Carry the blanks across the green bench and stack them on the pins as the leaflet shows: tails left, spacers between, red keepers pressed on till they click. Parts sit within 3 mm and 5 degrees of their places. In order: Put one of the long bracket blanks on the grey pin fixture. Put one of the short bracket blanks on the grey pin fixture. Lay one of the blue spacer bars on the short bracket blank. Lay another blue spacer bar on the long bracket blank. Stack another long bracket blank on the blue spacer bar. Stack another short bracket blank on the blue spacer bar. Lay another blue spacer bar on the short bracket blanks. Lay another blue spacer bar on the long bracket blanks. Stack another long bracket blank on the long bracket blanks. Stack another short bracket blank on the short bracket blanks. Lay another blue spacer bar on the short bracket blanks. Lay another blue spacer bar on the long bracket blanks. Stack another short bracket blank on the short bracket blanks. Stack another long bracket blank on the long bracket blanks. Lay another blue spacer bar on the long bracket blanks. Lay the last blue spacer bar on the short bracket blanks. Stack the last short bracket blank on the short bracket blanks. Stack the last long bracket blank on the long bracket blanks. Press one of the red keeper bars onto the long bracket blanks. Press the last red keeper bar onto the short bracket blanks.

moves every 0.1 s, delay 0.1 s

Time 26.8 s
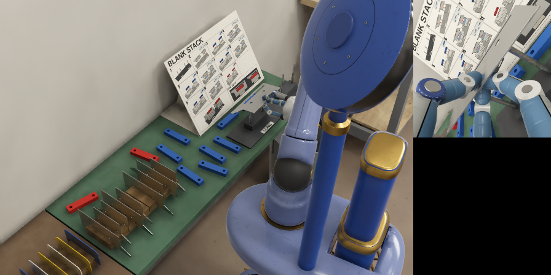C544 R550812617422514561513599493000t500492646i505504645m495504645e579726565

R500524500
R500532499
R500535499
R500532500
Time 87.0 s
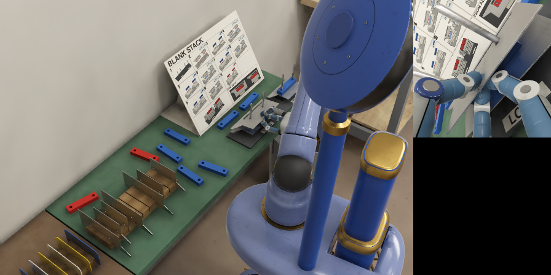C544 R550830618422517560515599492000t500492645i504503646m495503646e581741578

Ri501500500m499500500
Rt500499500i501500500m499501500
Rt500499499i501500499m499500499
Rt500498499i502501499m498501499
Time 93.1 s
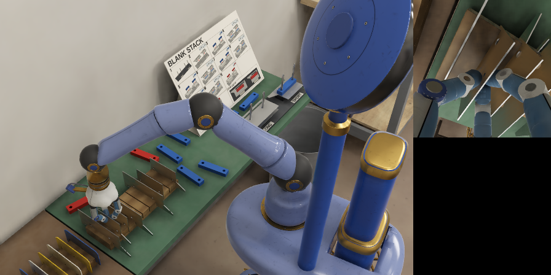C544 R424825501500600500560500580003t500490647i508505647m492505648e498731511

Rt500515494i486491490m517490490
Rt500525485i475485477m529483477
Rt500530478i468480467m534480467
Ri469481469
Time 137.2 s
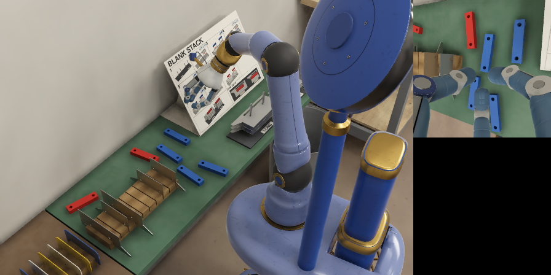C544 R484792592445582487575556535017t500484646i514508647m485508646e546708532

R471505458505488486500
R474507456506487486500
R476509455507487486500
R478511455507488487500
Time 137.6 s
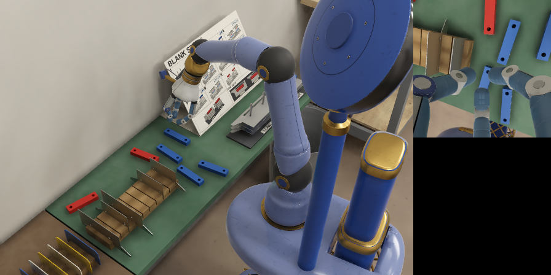C544 R471796572469594487576533556017t500484646i514508647m485508646e542707525

R481518458507487487500
R485527462507487488500
R489535473507488489500
R494538485506489490500
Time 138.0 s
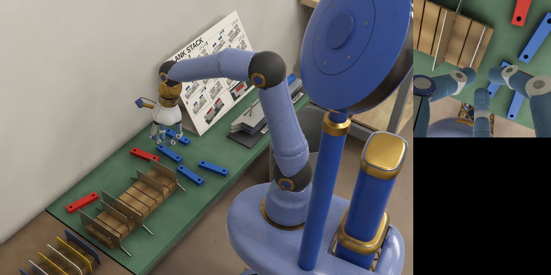C544 R464805555489599494568512572017t500484646i514508647m485508646e533709523

R497531494505491493500
R499521498504494496500
R501510499502497498500
hold
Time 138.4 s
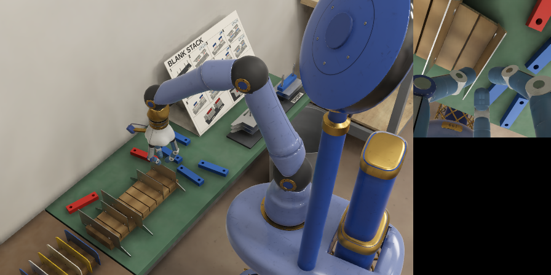C544 R463817552499600500561501580017t500484646i514508647m485508646e526712524

hold
hold
R500507501
R501515501t500502500i497499500m502499500
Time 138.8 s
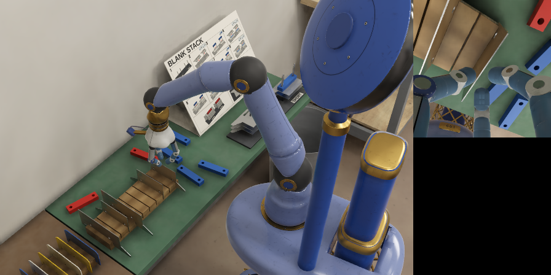C544 R463818552500600500560500580017t500484646i514508647m485508646e525712524

R501517500t500505500i495497500m504498500
R501514500m504498500
R500508500t500505500i495497500m504498500
Rt500505500i495497500m504498500
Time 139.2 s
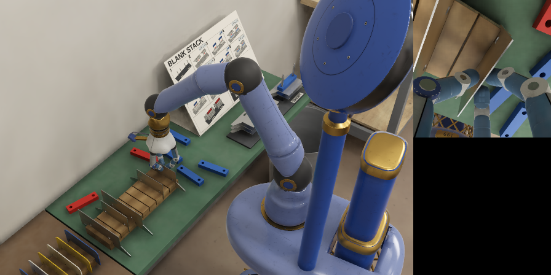C544 R463825552500600500560500580008t500488646i510506647m489506647e522714525

Rt500505500i495497500m504498500
R500500500t500499500i495497499m505497500
Rt500506497i492494495m507495496
Rt500517489i480487483m519488485
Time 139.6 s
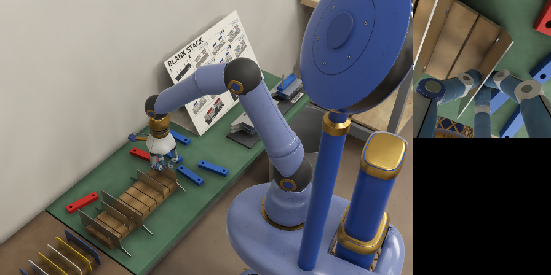C544 R463825552500600500560500580001t500490647i506504648m493504647e522714525

Rt500527481i470482471m529483472
Rt500529480i469481469m531482470
Rt500527481i469481469
hold
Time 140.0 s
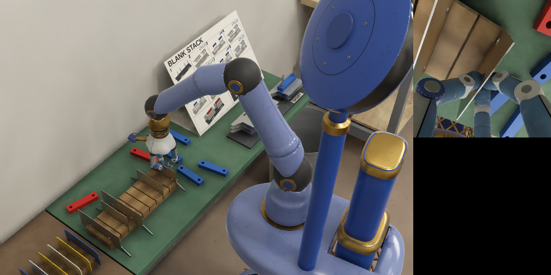C544 R463825552500600500560500580000t500492646i504503646m494504645e522714525

R500498500
R500492500
R500485500
R500480500
R500476500
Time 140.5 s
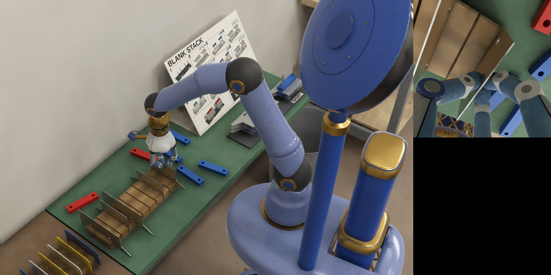C544 R463822552500600500560500580000t500492646i504503646m494504645e524713524

R500470500
R500466500
R500469500
R499476500
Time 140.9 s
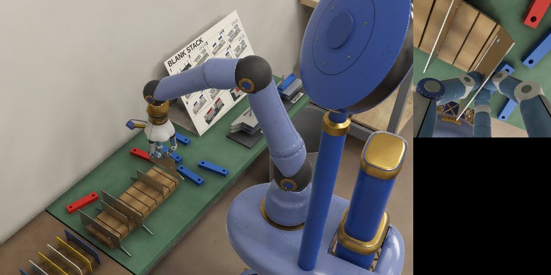C544 R463809552499600500560500580000t500492646i504503646m494503645e529711522

R499487500
hold
hold
hold
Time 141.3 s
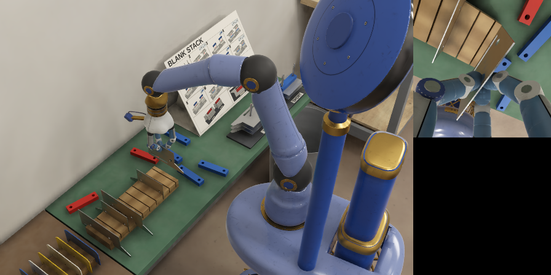C544 R463803552500600500560500580000t500492646i504503646m494503645e531710521

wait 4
R501489501497503500500
R502477503494506501500
R509469510490509501500
R518467518487512501500
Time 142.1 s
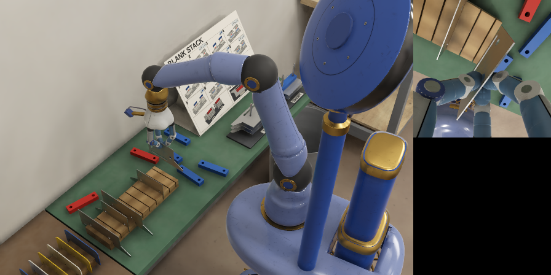C544 R463798553499600496563504577000t500492646i504503646m494503645e533709522

R528478527486513503500
R536490532486513505500
R539497535487514505500
R539500536487514506500
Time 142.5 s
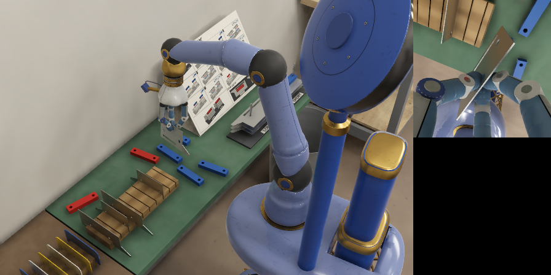C544 R477789564490596475577523559000t500492646i504503646m494503645e540708527

R539502535488513508500
R540502535490513509500
R541502534491514509500
R540502534492514510500
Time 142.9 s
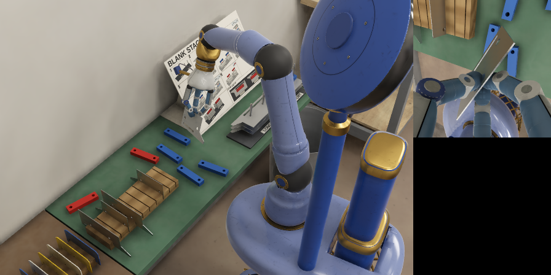C544 R491789577475590464582540541000t500492646i504503646m494503645e542709532

R540503534493514511500
R540503534494514512500
R540504533495514512500
R539504533497514512500
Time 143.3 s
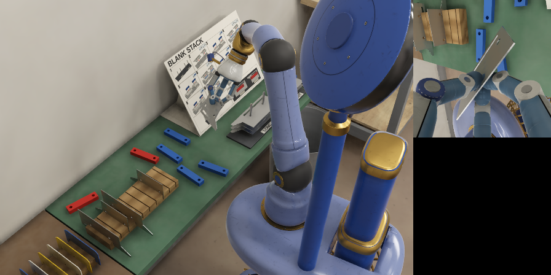C544 R508790592452579462580557518000t500492645i504504646m494503645e545711541

R539504533498514512500
R539505533499515513500
R539505532500515513500
R539505532501515512500
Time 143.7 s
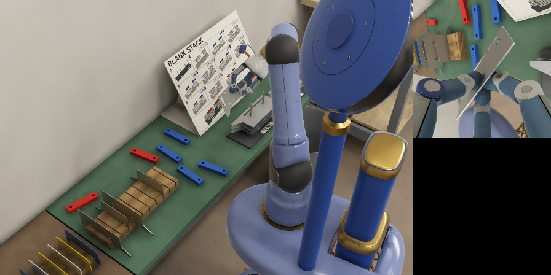C544 R524791607431567472570572499000t500492645i504504646m494504645e551716553

R539506532502515512500
R539506531503515512500
R539506531504516511500
R538506531505516510500
